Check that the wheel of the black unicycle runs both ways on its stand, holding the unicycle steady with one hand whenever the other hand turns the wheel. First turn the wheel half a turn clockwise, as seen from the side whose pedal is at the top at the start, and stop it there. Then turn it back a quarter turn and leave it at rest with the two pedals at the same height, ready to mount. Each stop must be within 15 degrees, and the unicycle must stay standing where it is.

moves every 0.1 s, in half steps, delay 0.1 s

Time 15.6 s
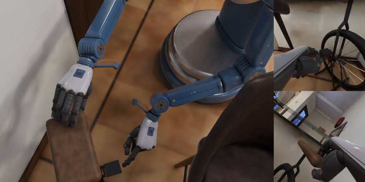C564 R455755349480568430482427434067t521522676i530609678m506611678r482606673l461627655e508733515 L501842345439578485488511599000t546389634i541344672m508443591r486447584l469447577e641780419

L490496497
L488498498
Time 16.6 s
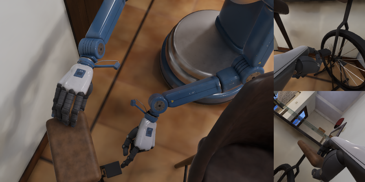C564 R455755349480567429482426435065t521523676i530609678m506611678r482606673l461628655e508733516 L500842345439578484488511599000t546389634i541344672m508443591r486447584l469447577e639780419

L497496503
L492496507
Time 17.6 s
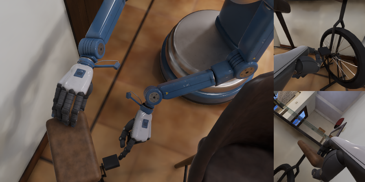C564 R455755349480567429482426435065t521523676i530608678m506611678r482606673l461628655e508733515 L495845357439578483484509598000t546389634i541343672m508443591r486447584l469447577e633781429

L483536543504500499500i501505501
L483540539504500499500i501504501
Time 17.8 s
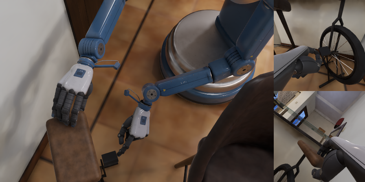C564 R455755349480567429482426435065t521523676i530608678m506610678r482606673l461628655e508733515 L494849362440578483483508598000t546389634i541345673m508443591r486447584l469447577e631782432

L484542535506498500500
L488546529
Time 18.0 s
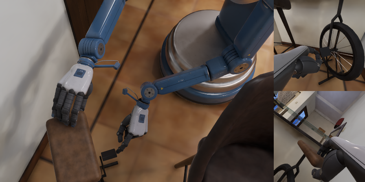C564 R455755349480567429482426435065t521523676i530608678m506610678r482606673l461628655e508733515 L492853365440578484482506598000t546389634i541347673m508443591r486447584l469447577e628782435

L489546522504500500500i501499500
L491548514504498499500
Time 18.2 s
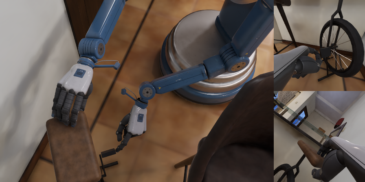C564 R455755349480567429482426435065t521523676i530608678m506610678r482606673l461628655e508733515 L491858367440578484481505598000t546389634i540347673m508443591r486447584l469447577e626781436

Rt503517498i499492499 L493550509i502498499
L495552504504498499500i503497499
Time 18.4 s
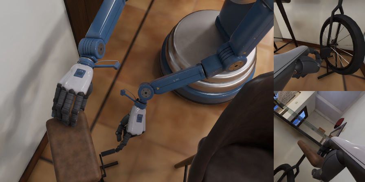C564 R455755349480567429482426435065t521523676i530608678m506610678r482606673l461628655e508733515 L491864368440579484479504598000t546389634i540346673m508443591r486447584l469447577e622781437

L497550497504498500500
L498548490i502498499
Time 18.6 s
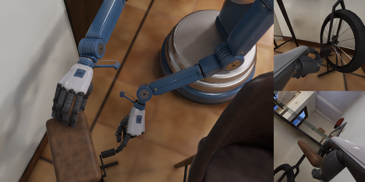C564 R455755349480567429483426435065t521523676i529608678m506610678r482606673l461628655e508733515 L490869368440579485478502598000t546389634i541345673m508443591r486447584l469447577e619780437

L501546482502498499500
L504544477504498499500
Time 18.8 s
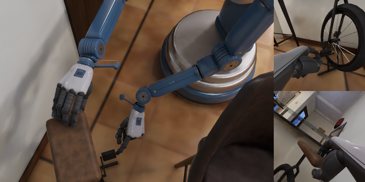C564 R455755349480567429483426435065t521523676i529608678m506610678r482606673l461628655e508733515 L490874367440579484477502597000t546389634i541344672m508443591r486447584l469447577e616779435

L504542473
L506540467504498499500
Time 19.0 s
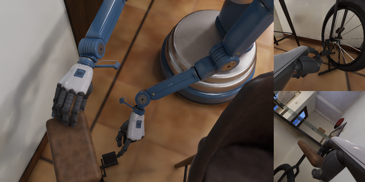C564 R455755349480567429483426435065t521523676i529608678m506610678r482606673l461628655e508733515 L491879364441579485476501597000t546389634i541343672m508443591r486447584l469447577e613778433

L509534462504498499500
L512528459504498499500
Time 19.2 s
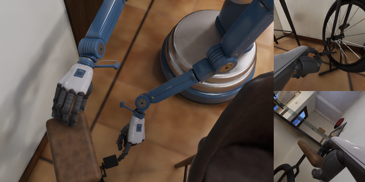C564 R455755349480567429483426435065t521523676i529608678m506610678r482606673l461628655e508733515 L492883361441579485474499597000t546389634i541341671m508443591r486447584l469447577e610777430

L513522456504500499500i502503501
L511518457504500499500
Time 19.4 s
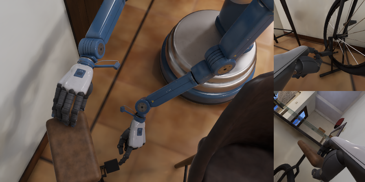C564 R455755349480567429483426435065t521523676i529608678m506610678r482606673l461628655e508733516 L493886356441579485473499596000t546389634i542342671m508443591r486447584l469447577e608776427

L509512458504498499500i501504502
L510508461
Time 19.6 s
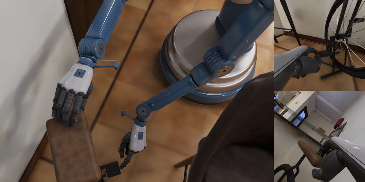C564 R455755349480567429483426435065t521523676i529608678m506610678r482606673l461628655e508733516 L494887352441579485472498596000t546389634i542341671m508443591r486447584l469447577e605775424

L510504466504500499500i501505502
L508500471i501505502
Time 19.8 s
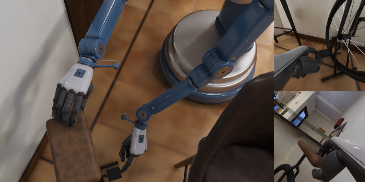C564 R455755349480567429483426435065t521523676i529608678m506610678r482606673l461628655e508733516 L495888348441580485471497596000t546389634i542343672m508443591r486447584l469447577e604774422

L506498476503500501500i500505502
L503496480
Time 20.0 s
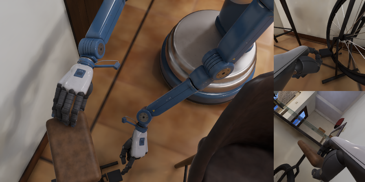C564 R455755349480567429483426435065t521523676i529608678m506610678r482606673l461628655e508733516 L496888345441580485471496596000t546389634i542343672m508443591r486447584l469447577e604773421

L501496487
L500494489502502499500
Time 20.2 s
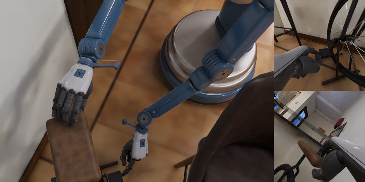C564 R455755349480567429483426435065t521523676i529608678m506610678r482606673l461628655e508733516 L496888344441579485470496595000t546389634i541345673m508443591r486447584l469447577e604773420

hold
L497496497
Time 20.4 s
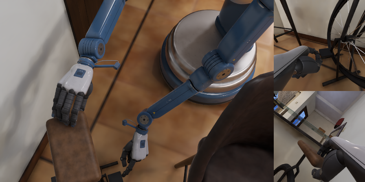C564 R455755349480567429483426435065t521523676i529608678m506610678r482606673l461628655e508733516 L496888343441580485470496595000t546389634i541346673m508443591r486447584l469447577e604773419

Li501502500
Li501501500
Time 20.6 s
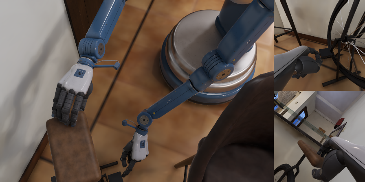C564 R455755349480567429483426435065t521523676i529608678m506610678r482606673l461628655e508733516 L496888343441580485470496595000t546389634i540345673m508443591r486447584l469447577e603773419

hold
hold
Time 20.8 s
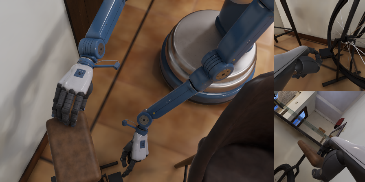C564 R455755349480567429483426435065t521523676i529608678m506610678r482606673l461628655e508733516 L496888343441580485470496595000t546389634i540345673m508443591r486447584l469447577e603773419

hold
Li502501500
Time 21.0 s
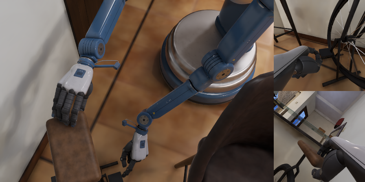C564 R455755349480567429483426435065t521523676i529608678m506610678r482606673l461628655e508733516 L496888343441580485470496595000t546389634i540345673m508443591r486447584l469447577e603773419

L496496500
hold
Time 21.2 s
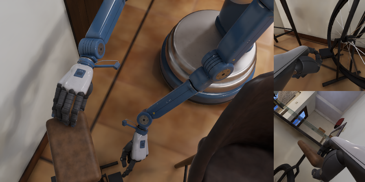C564 R455755349480567429483426435065t521523676i529608678m506610678r482606673l461628655e508733516 L496888343441580485470496595000t546389634i540345672m508443591r486447584l469447577e603773419

Li502501500
L494496500
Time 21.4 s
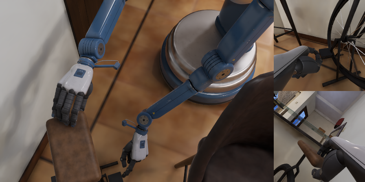C564 R455755349480567429483426435065t521523676i529608678m506610678r482606673l461628655e508733516 L496888343442580485469496595000t546389634i540344672m508443591r486447584l469447577e603772419

Rt504517498
hold
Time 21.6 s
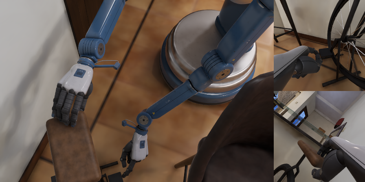C564 R455755349480567429483426435065t521523676i529608678m506610678r482606673l461628655e508733516 L496888342442580485469496595000t546389634i540344672m508443591r486447584l469447577e603772419

Li503502501
hold
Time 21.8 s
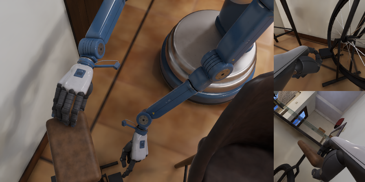C564 R455755349480567429483426435065t521523676i529608678m506610678r482606673l461628655e508733516 L496888342442580485469496595000t546389634i540344672m508443591r486447584l469447577e603772419

hold
L494498502502506499500i504502501
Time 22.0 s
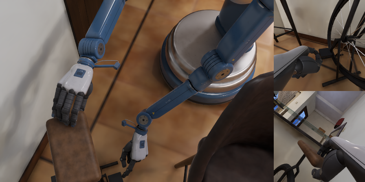C564 R455755349480567429483426435065t521523676i529608678m506610678r482606673l461628655e508733516 L496888342442580485469496595000t546389634i540343672m508443591r486447584l469447577e603772419

L492498507501508497500i504503501
L491498514
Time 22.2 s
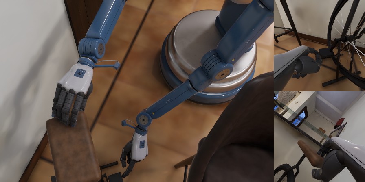C564 R455755349480567429483426435065t521523676i529608678m506610678r482606673l461628655e508733516 L496888343442580485470496595000t546389634i540342671m508443591r486447584l469447577e602772419

L489496522500508500500i504505502
L488494529
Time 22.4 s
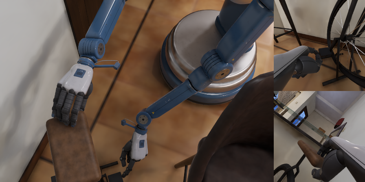C564 R455755349480567429483426435065t521523676i529608678m506610678r482605673l461628655e508733516 L496888345442580485470496595000t546389634i540341671m508443591r486447584l469447577e603773420

L484492535498508501500i504507503
L482488542498508501500i504506502
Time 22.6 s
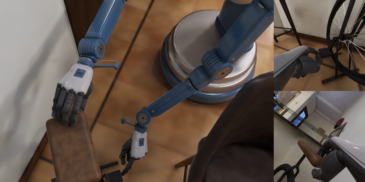C564 R455755349480567429483426435065t521523676i529608678m506610678r482606673l461628655e508733516 L495888348442580486471496596000t546389634i540343672m508443591r486447584l469447577e603773422

L479484545496510501500
L480478547496510501500
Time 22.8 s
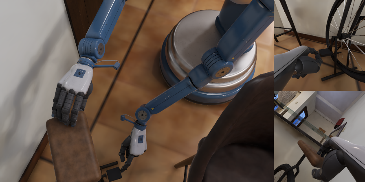C564 R455755349480567429483426435065t521523676i529608678m506610678r482606673l461628655e508733516 L494888352442580486472496596000t546389634i539345673m508443591r486447584l469447577e605774425

L479474545496510500500i506504501
L480470542496510500500i506502500
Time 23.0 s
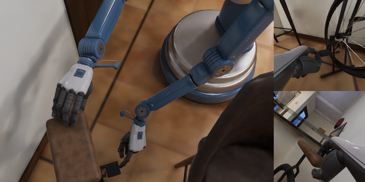C564 R455755349480567429483426435065t521523676i529608678m506610678r482606673l461628655e508733516 L493886356442580486473498596000t546389634i539347674m508443591r486447584l469447577e607776428

L481466540496510501500
L484462535494510502500i507499499
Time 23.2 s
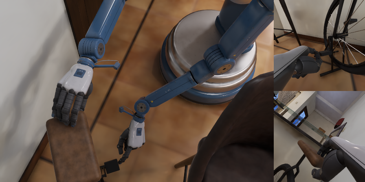C564 R455755349480567429483426435065t521523676i529608678m506610678r482606673l461628655e508733516 L492883360442580486474498597000t546389634i539348674m508443591r486447584l469447577e609777431

L484458530i507498499
L486456525494510502500
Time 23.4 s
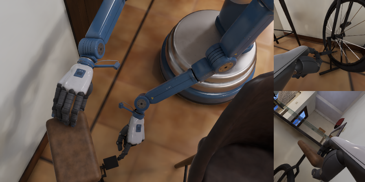C564 R455755349480567429483426435065t521523676i529608678m506610678r482606673l461628655e508733516 L491880364442580485475500597000t546389634i539349674m508443591r486447584l469447577e611778433

L487454522i508496499
L489454515496510501500i508495498
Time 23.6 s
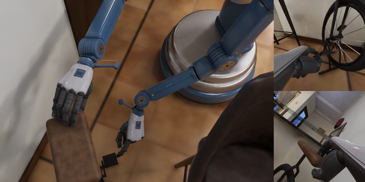C564 R455755349480567429483426435065t521523676i529608678m506610678r482606673l461628655e508733516 L490876366442580485476500597000t546389634i540350674m508443591r486447584l469447577e614779436

L489456511496510501500i508493497
L491460506i508493497
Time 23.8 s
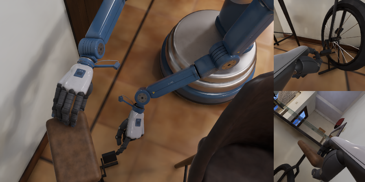C564 R455755349480567429483426435065t521523676i529608678m506610678r482606673l461628655e508733516 L490872368442580486477501597000t546389634i540350674m508443591r486447584l469447577e616780437

L493466503496508501500i509491496
L493470499496508501500i509490496
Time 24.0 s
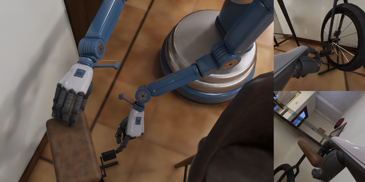C564 R455755349480567429483426435065t521523676i529608678m506610678r482606673l461628655e508733516 L490870369441580485477501597000t546389634i540350674m508443591r486447584l469447577e618780439

L494476496i508489496
L494480496
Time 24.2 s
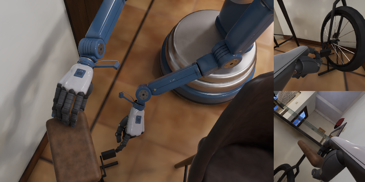C564 R455755349480567429483426435065t521523676i529608678m506610678r482606673l461628655e508733516 L490868369441579485478502598000t546389634i541349674m508443591r486447584l469447577e619780439

L493484494i508488495
L496488495i508489495
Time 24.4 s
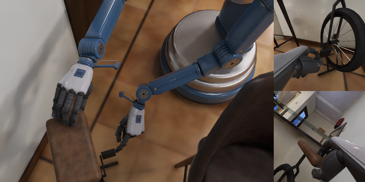C564 R455755349480567429483426435065t521523676i529608678m506610678r482606673l461628655e508733516 L490867369441579485478502598000t546389634i541347674m508443591r486447584l469447577e620780439

Li508489495
Li507490495
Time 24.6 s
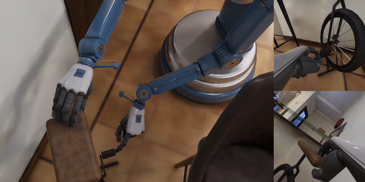C564 R455755349480567429483426435065t521523676i529608678m506610678r482606673l461628655e508733516 L490866369441579485478502598000t546389634i542344672m508443591r486447584l469447577e620781439

hold
hold
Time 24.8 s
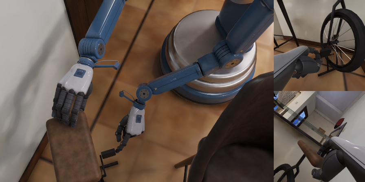C564 R455755349480567429483426435065t521523676i529608678m506610678r482606673l461628655e508733516 L490866369441579485478502598000t546389634i542342671m508443591r486447584l469447577e620781439

Li506494497
hold
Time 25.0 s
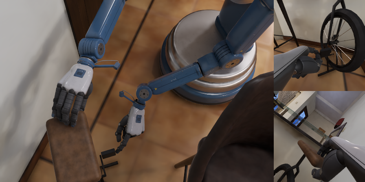C564 R455755349480567429483426435065t521523676i529608678m506610678r482606673l461628655e508733516 L490866369441579485478502598000t546389634i542341671m508443591r486447584l469447577e620781439

Li505495498
L499494496e504498477
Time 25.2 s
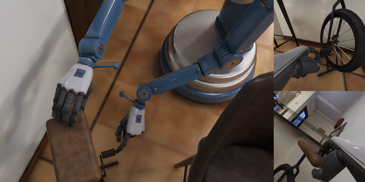C564 R455755349480567429483426435065t521523676i529608678m506610678r482606673l461628655e508733516 L490866369441579485478502598000t546389634i542342671m508443591r486447584l469447577e620781439

Li505496498e507498469
L499494496i504497498
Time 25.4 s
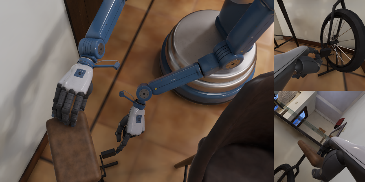C564 R455755349480567429483426435065t521523676i529608678m506610678r482605673l461628655e508733516 L490866369440579485479503598000t546389634i545339670m508443591r486447584l469447577e621780437

L501496502i501500500e509500473
L501496504i500501501e508498471
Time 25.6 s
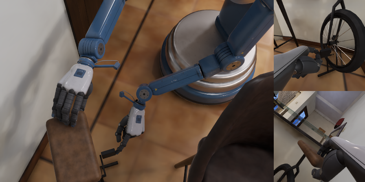C564 R455755349480567429483426435065t521523676i529608678m506610678r482605673l461628655e508733516 L490866369440579485479502598000t546389634i545338670m508443591r486447584l469447577e622781435

L503496503i499502501e508498471
L505498502500504500500i499502501e507498475
